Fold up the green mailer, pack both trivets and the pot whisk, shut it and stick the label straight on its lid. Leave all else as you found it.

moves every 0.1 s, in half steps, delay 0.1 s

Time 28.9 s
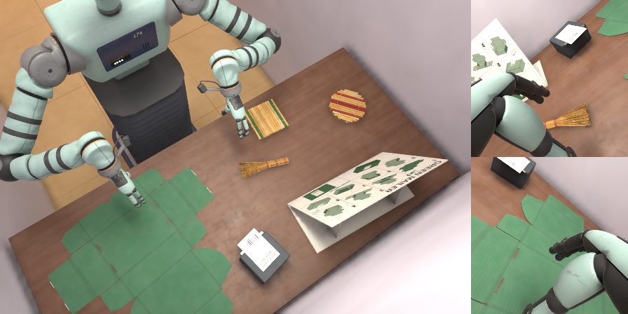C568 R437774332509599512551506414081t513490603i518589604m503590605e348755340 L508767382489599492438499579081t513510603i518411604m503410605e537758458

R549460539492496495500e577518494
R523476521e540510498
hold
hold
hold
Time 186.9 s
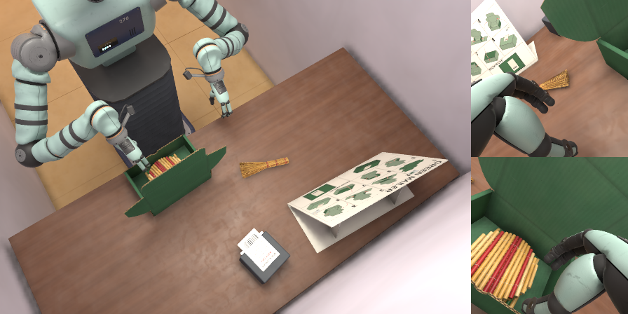C568 R436781357511599509557501418050t513508604i518571605m504570605e352771356 L496781404489599491435499576050t513492605i517429605m503430605e511779482

B513492487
L499498498 B521487479
B522487479
B514492487
hold
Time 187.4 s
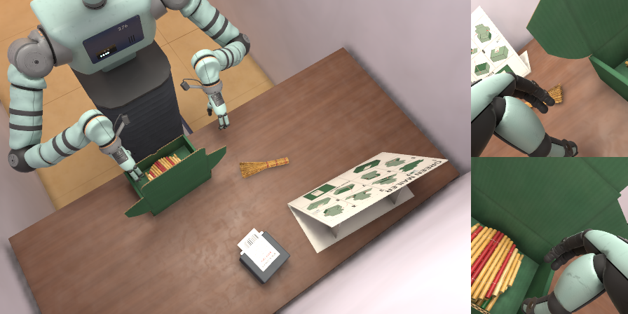C568 R431781346512599508553501415050t513508604i518571605m504570605e348771350 L494781390489599492439499579050t513492605i517429605m503430605e512779467

hold
hold
hold
hold
hold
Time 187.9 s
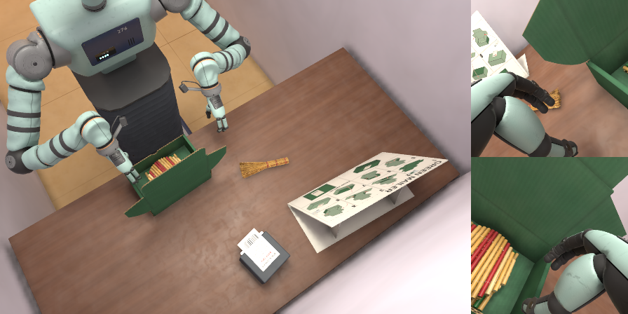C568 R430780346512599507552500415050t513508604i518571605m504570605e347771350 L493780390489599492440500580050t513492605i517429605m503430605e512779466

hold
hold
hold
L525500503499506498500t500499500i500501500
L555504503501512497500t500497500i500502500m500501500
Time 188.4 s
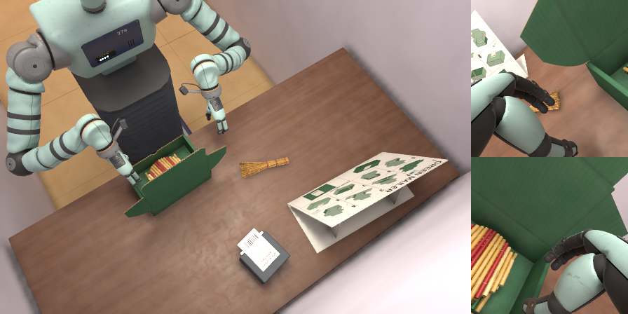C568 R430781345512599508552500415050t513508604i518571605m504570605e347771349 L493780389489599492440499580050t513492605i517429605m503430605e513779465

L585506504502516495500t500493500i500505500m500502500
L606510502503522492500t499500500i500501500m500501500e511492539
L612514489503526490500t500502500e509492518
L607516467502530489500m500499500e510488488
L593522441504532488500e506486455
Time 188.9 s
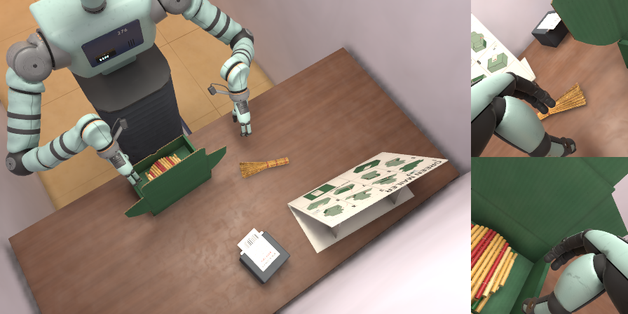C568 R430781345512599508552501415050t513508604i518571605m504570605e347771350 L517784388493600497455500589046t513490605i517432605m504431605e516777474

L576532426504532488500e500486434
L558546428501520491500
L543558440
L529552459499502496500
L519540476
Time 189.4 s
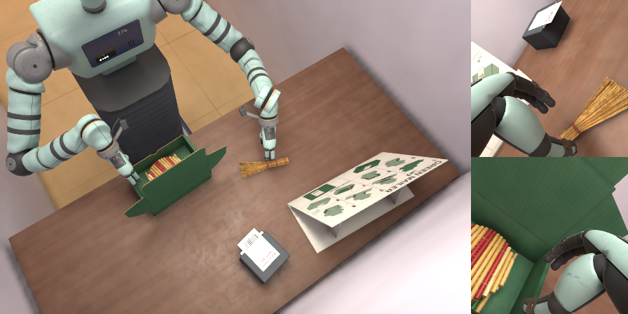C568 R430781345512599508552501415050t513508604i518571605m504570605e347771350 L538795370499600500475500597048t513491605i517431605m504430605e515774460

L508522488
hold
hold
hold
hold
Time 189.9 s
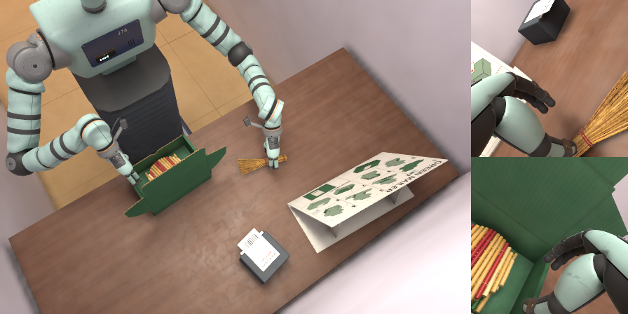C568 R430781345512599508552501415050t513508604i518571605m504570605e347771350 L541801367500600500476500597048t513491605i517431605m504430605e514775457

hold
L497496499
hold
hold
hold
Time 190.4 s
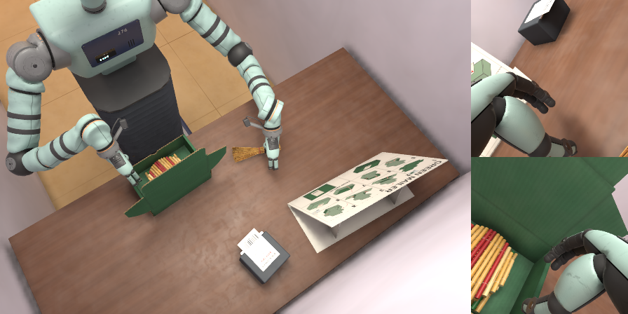C568 R430781345512599508552501415050t513508604i518571605m504570605e347771350 L541801367500600500475500597048t513491605i517431605m504430605e514775457

L488500520
L476504537500502500500
L471508548500504500500
L470510550500504500500
L472518545501504502500
